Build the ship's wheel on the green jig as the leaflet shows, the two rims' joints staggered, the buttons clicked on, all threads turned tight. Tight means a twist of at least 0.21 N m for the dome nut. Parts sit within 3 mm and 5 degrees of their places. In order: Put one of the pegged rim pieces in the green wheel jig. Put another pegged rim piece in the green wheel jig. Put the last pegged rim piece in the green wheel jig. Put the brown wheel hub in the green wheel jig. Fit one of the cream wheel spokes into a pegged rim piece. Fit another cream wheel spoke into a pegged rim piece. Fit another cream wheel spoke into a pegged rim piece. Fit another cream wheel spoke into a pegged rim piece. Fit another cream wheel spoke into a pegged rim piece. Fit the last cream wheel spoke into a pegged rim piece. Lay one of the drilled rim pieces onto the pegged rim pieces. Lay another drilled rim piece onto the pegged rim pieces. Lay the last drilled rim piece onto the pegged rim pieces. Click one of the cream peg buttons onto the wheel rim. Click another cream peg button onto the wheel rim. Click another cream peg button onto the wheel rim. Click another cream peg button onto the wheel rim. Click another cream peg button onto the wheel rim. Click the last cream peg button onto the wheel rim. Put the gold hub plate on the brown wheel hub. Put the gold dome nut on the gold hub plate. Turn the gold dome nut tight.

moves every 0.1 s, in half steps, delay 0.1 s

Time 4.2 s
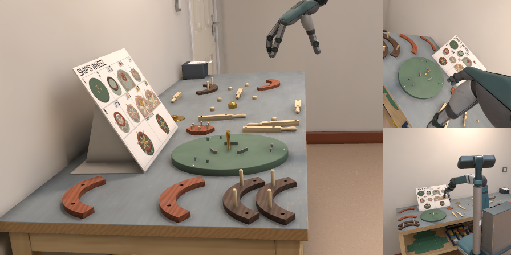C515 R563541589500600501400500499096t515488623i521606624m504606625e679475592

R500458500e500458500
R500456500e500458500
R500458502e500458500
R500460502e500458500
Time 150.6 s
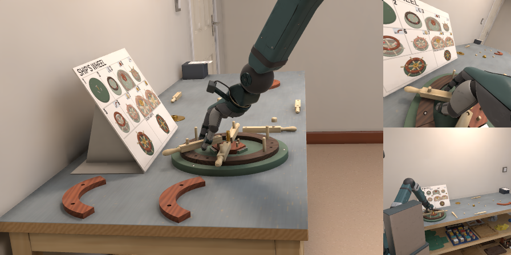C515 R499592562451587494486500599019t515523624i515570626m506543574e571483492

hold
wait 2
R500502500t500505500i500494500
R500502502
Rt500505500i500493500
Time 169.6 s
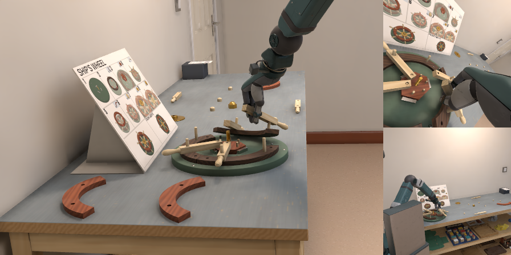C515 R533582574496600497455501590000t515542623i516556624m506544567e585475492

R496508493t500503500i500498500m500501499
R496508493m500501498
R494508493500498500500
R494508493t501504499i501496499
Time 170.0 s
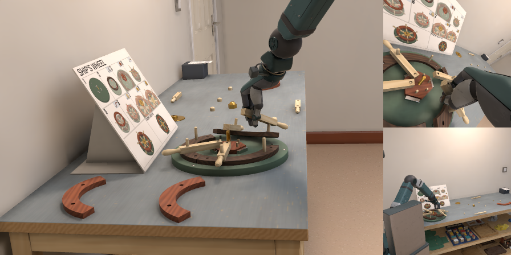C515 R532584573497600497455501589000t515542624i516556625m506545566e585475492

R496508493t501505498i501495498m500500499
R499506494
R497504497m500500499
R497504497
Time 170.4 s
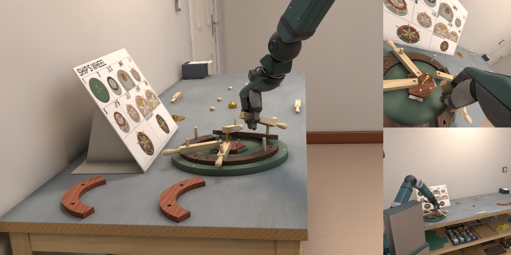C515 R531586572497600497454501589000t516543623i517555624m506545564e584475492

Rt500505499i500495499m500500499
hold
Rm500500499
hold
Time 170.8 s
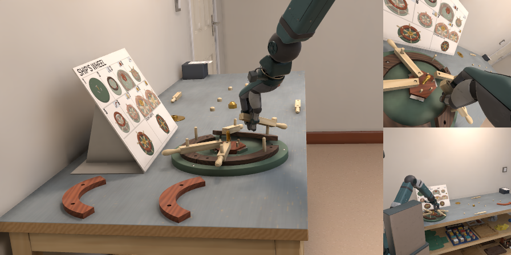C515 R531586571496600497454501589000t515543624i516556625m506545564e584475492

Rt501506498
hold
hold
R500502498
R499504496
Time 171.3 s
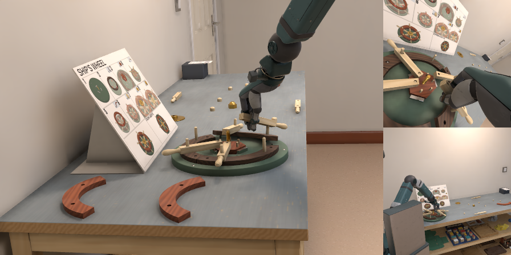C515 R531586571496600497454501589000t515543624i516556625m506545563e584475492

R499506496500500500500
R500508494
R500508494t500503499i500497499m500500501
R500508494m500500502
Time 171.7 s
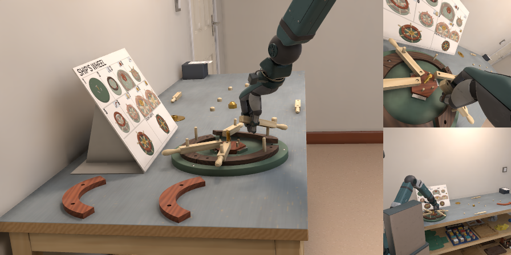C515 R531587570496600497454501589000t515543624i516556625m506545563e584476492

R499508494
R499508496500498500500i500497499m500499502
R499506496
R499506496
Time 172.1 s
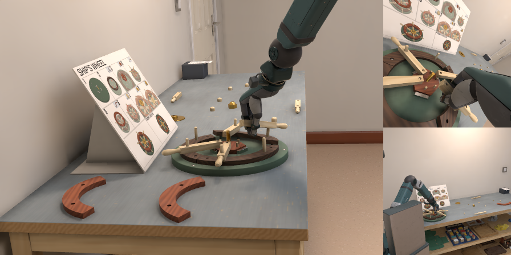C515 R531589569496600497453501588000t515543624i516556625m506544565e583476492

hold
R500502498
hold
hold
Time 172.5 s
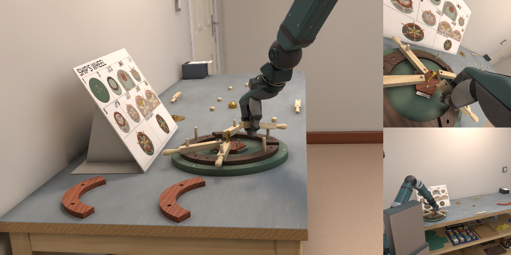C515 R531590569496600497453501588000t515543624i516556625m506544566e583476492

hold
R500502498
R500506498
R497508497
R497508497t501504498m500500501
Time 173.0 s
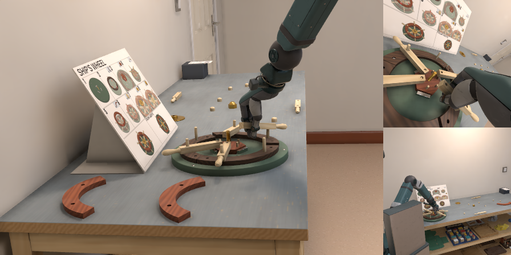C515 R531590569496600497453501588000t515543624i516556625m506544566e583476493

R497508497t502506498i501495499m500501500
R498506499m500501499
R496504499t501506498
R494504501m500500499
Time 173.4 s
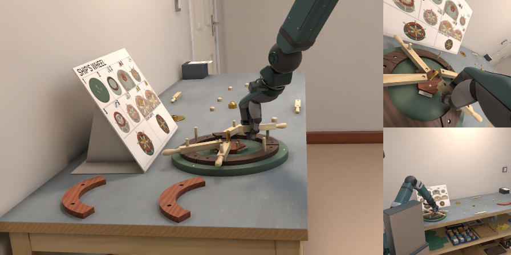C515 R530592568496600497453501588000t516543624i516556625m507545565e582477493

R495504505
R496502507
R494502508
R494502508
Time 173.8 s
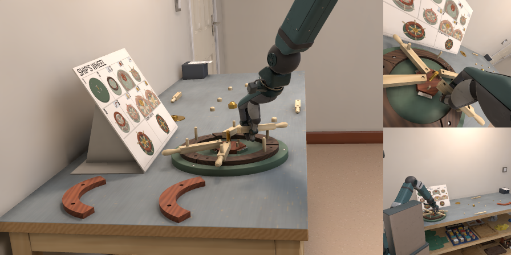C515 R530592569496600497453501588000t516542624i516556625m507545564e582478494

R494502508
R496502507t500508497i501495498m500500499
R495502505t500509497i501494498
R497502503t500510496i501493497
